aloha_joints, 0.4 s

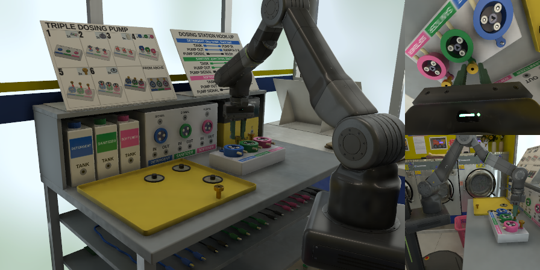R joints 37 52 66 0 63 16, 505 -412 98, 0 0 -100, 79 61 0, 26. Torso joints 468. Base. Camera 93 826 418, 40 -88 -24, -91 -42 1
[0.640, 0.904, 1.149, 0.001, 1.092, 0.271, 0.24, 0.468, 0.000, 0.000, 0.000]

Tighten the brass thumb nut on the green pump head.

[0.640, 0.906, 1.147, 0.002, 1.087, 1.165, 0.13, 0.468, 0.000, 0.000, 0.000]
